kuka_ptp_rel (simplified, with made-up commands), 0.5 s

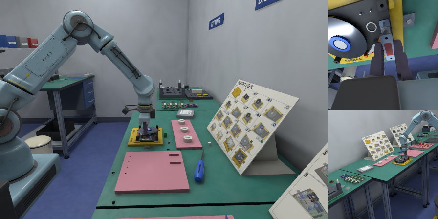R joints 42 41 -27 106 15 48 -7, 302 -439 883, -1 1 -100, -100 1 1, 16. Torso joints 503. Base. Camera -508 -496 1219, 96 -3 -29, -3 -100 0

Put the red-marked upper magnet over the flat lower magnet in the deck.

PTP_REL {A1 0.83, A2 0.52, A3 0.92, A4 -0.09, A5 1.14, A6 -1.23, A7 -0.85}
GRIP(0.0)
